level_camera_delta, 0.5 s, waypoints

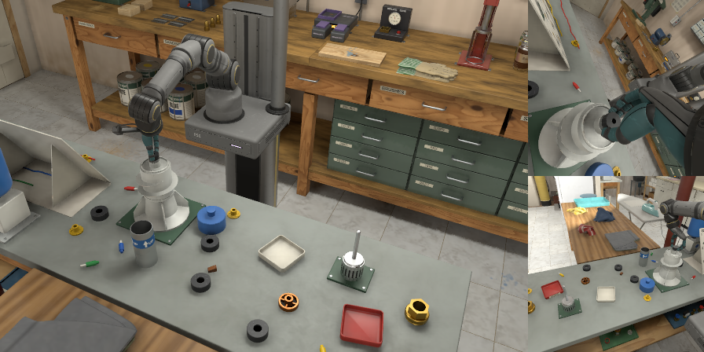R -303 783 1151, 1 100 -9, -7 9 99, 25, tips 12 21 105, 20 57 106, 5 59 105. Base. Camera 1014, 1 60 80, 100 -2 0

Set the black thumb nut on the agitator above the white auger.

R500500499500385501516t500493500i500509500m500508500 B500500500
